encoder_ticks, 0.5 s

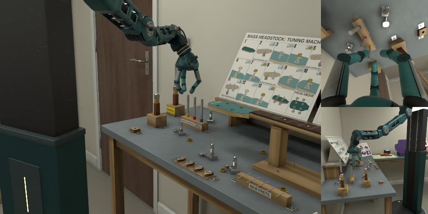R joints -3 54 35 -37 -83 -95, 658 -29 1007, 3 4 -100, -20 98 4, 32, tips 0 -24 152, 21 12 153, -21 12 153. Torso joints 815. Base. Camera -754 -760 1362, 82 50 -26, 52 -85 0
2014,2664,2448,1623,1107,967,32,0,-24,152,21,12,153,-21,12,153,815,0,0,2048

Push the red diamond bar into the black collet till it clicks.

2070,2545,2677,1772,1319,465,32,0,-24,153,21,12,153,-22,12,153,815,0,0,2048
